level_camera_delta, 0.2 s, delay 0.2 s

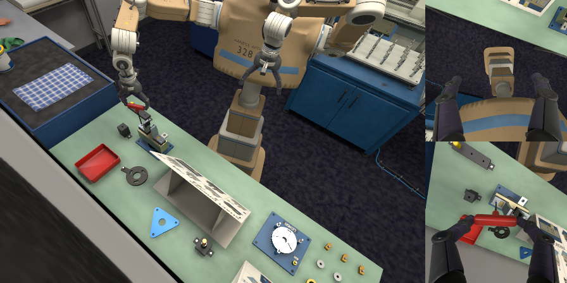R -292 754 704, -1 100 -1, 98 1 -21, 73, tips 0 -47 146, 0 43 147. L 218 588 674, 0 100 0, -95 0 31, 126, tips 0 75 146, 0 -74 147. Base. Camera 1004, 5 82 57, 100 -6 0

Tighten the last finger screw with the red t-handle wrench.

R499501500500610500485t500533493i500455487 L500500500 B500500500
